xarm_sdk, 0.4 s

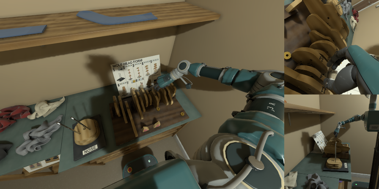R 496 -308 190, 32 -2 -95, -1 100 -3, 28, tips 14 25 124, 24 68 126, 7 69 125, -9 40 65, -22 39 60. Base. Head -20 53. Camera 122 -31 719, 56 -20 -80, -34 -94 0
arm.set_servo_cartesian([496.3, -307.6, 190.1, -178.5, 18.8, -179.0])
arm.set_gripper_position(246)
arm.move_thumb(14.5, 25.5, 124.4)
arm.move_index(23.6, 67.9, 125.7)
arm.move_middle(6.6, 68.7, 125.4)
arm.move_ring(-9.5, 39.8, 65.4)
arm.move_little(-21.7, 38.9, 59.6)
base.move(0.0, 0.0, 0.0)
head.move(-20.1, 53.3)

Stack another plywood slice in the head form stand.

arm.set_servo_cartesian([520.6, -336.3, 190.4, -171.1, 23.7, -176.2])
arm.move_thumb(14.6, 25.4, 124.3)
arm.move_middle(6.5, 68.7, 125.4)
arm.move_ring(-9.5, 39.9, 65.0)
arm.move_little(-21.5, 38.9, 59.6)
base.move(0.0, 0.1, 0.0)
head.move(-20.0, 53.2)
